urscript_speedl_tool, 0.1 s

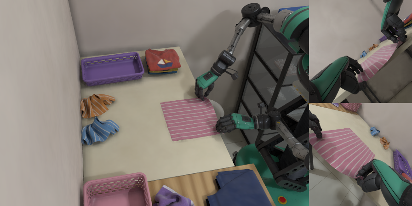R 243 996 1073, 0 100 2, -92 1 -39, 0, tips 14 43 122, 22 55 125, 4 53 125, -13 49 122, -27 50 109. L 300 1003 876, -67 74 2, 74 67 -3, 30, tips 15 -24 124, 21 -70 125, 4 -70 125, -13 -70 122, -28 -72 109. Base. Camera 1772, 0 69 72, 100 0 0

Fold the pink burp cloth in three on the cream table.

speedl(in_tool([0.000, 0.000, 0.000, 0.00, 0.00, 0.00]), a=5) # right
rq_move(255) # right
set_thumb([0.000, 0.000, 0.000]) # right
set_index([0.000, 0.000, 0.000]) # right
set_middle([0.000, 0.000, 0.000]) # right
set_ring([0.000, 0.000, 0.000]) # right
set_little([0.000, 0.000, 0.000]) # right
speedl(in_tool([-0.003, -0.025, 0.027, 0.00, 0.00, 0.00]), a=5) # left
rq_move(174) # left
set_thumb([0.000, 0.000, 0.000]) # left
set_index([0.000, 0.000, 0.000]) # left
set_middle([0.000, 0.000, 0.000]) # left
set_ring([0.000, 0.000, 0.000]) # left
set_little([0.000, 0.000, 0.000]) # left
set_base([0.000, 0.000, 0.00])
